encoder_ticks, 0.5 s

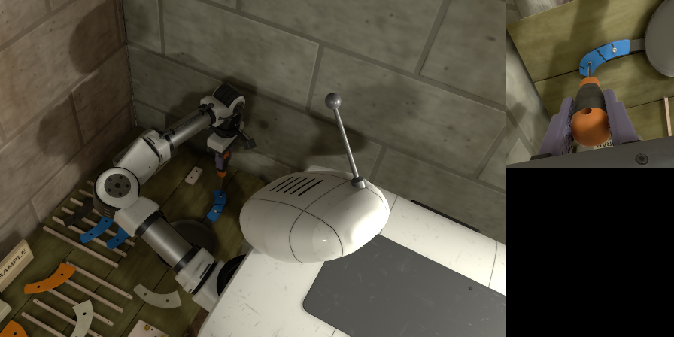R joints -1 108 83 104 -109 -92 -104, 524 -383 186, 1 0 -100, 2 100 0, 30. Torso joints 584. Base. Camera 83 434 1237, 26 -60 -76, -87 -49 9
2032,3282,2989,3236,806,997,869,30,584,0,0,2048

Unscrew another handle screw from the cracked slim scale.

2000,3248,2910,3275,809,925,1251,21,585,0,0,2048
